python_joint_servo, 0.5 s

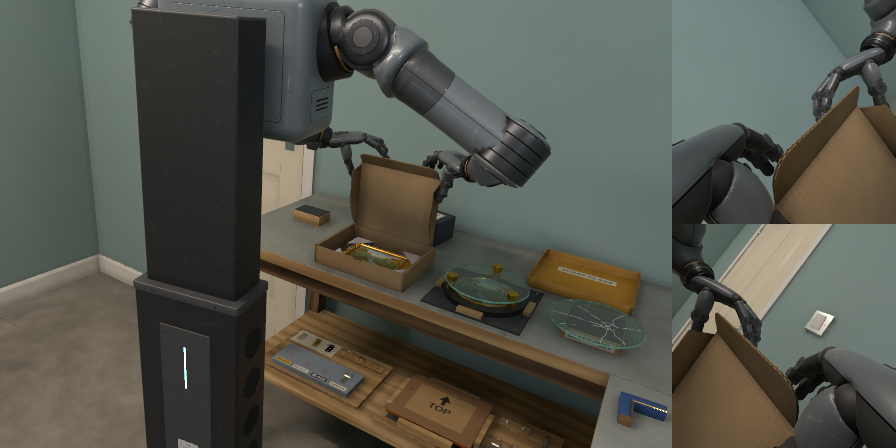R joints -15 62 -4 111 123 -25 -68, 514 -293 237, 45 40 -80, 64 48 60, 89, tips 17 -6 123, 28 99 124, 6 99 124, -17 99 121. L joints 67 44 -91 100 131 14 -52, 559 -99 238, 26 -55 -80, -41 68 -60, 88, tips 16 6 124, 28 -98 125, 6 -99 124, -17 -99 121. Torso joints 837. Base. Camera -837 -493 622, 88 30 -36, 35 -93 7
right.servo_j([-0.263, 1.077, -0.063, 1.946, 2.155, -0.434, -1.186])
right.gripper.move(0.089)
right.move_thumb(0.017, -0.006, 0.123)
right.move_index(0.028, 0.099, 0.124)
right.move_middle(0.006, 0.099, 0.124)
right.move_ring(-0.017, 0.099, 0.121)
left.servo_j([1.175, 0.760, -1.581, 1.745, 2.292, 0.237, -0.902])
left.gripper.move(0.088)
left.move_thumb(0.016, 0.006, 0.124)
left.move_index(0.028, -0.098, 0.125)
left.move_middle(0.006, -0.099, 0.124)
left.move_ring(-0.017, -0.099, 0.121)
torso.move(0.837)
base.move(0.000, 0.000, 0.000)

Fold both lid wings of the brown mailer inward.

right.servo_j([-0.265, 1.081, -0.068, 1.952, 2.152, -0.425, -1.180])
right.gripper.move(0.073)
right.move_thumb(0.020, 0.000, 0.125)
right.move_middle(0.006, 0.099, 0.125)
left.servo_j([1.180, 0.756, -1.586, 1.746, 2.302, 0.236, -0.901])
left.gripper.move(0.074)
left.move_thumb(0.020, 0.002, 0.125)
